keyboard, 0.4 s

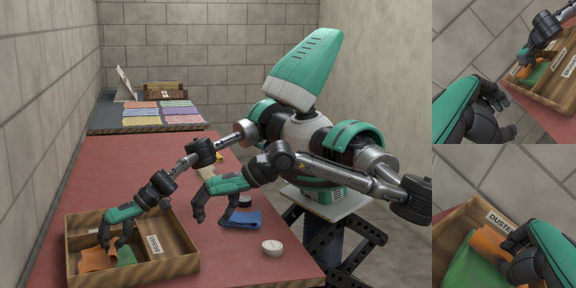R -278 587 1023, -25 96 -11, -89 -27 -36, 0, tips 15 40 123, 21 55 125, 4 53 125, -13 50 122, -27 51 110. L -8 437 901, -26 96 4, 95 26 -14, 29, tips 15 -25 124, 21 -69 125, 4 -69 125, -12 -70 121, -28 -71 110. Base. Camera 641, 0 28 96, 100 0 0

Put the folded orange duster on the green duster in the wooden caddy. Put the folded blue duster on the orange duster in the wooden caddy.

R> a1 r1 s1 i2 l3 z11 thumb -2 -27 9 index 1 18 4 middle -1 15 3 ring 1 11 0 little 0 10 0
